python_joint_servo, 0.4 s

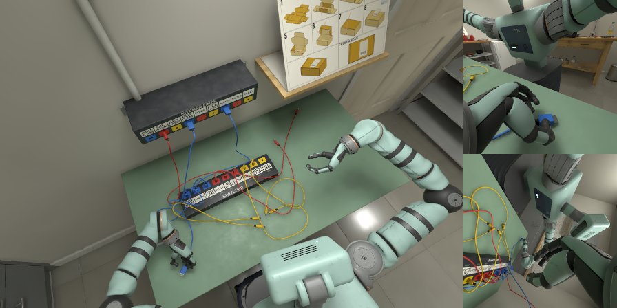R joints 99 109 -62 107 -33 87 15, 463 -248 1075, 56 67 -49, -77 64 0, 23, tips 12 21 105, 18 57 105, 3 57 105. L joints 108 81 -102 103 -84 128 62, 373 309 844, -56 39 -73, 57 82 1, 19, tips 13 -17 91, 14 -62 91, 5 -36 62. Torso joints 104. Base. Camera 256 128 1806, 43 -17 -88, -43 -90 -3
right.servo_j([1.736, 1.909, -1.080, 1.867, -0.571, 1.516, 0.260])
right.gripper.move(0.023)
right.move_thumb(0.012, 0.021, 0.105)
right.move_index(0.018, 0.057, 0.105)
right.move_middle(0.003, 0.057, 0.105)
left.servo_j([1.879, 1.417, -1.778, 1.801, -1.466, 2.227, 1.079])
left.gripper.move(0.019)
left.move_thumb(0.013, -0.017, 0.091)
left.move_index(0.014, -0.062, 0.091)
left.move_middle(0.005, -0.036, 0.062)
torso.move(0.104)
base.move(0.000, 0.000, 0.000)

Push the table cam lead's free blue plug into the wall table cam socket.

right.gripper.move(0.024)
left.servo_j([1.881, 1.375, -1.808, 1.819, -1.531, 2.255, 1.011])
left.move_thumb(0.013, -0.018, 0.091)
left.move_index(0.014, -0.061, 0.091)
left.move_middle(0.005, -0.037, 0.063)
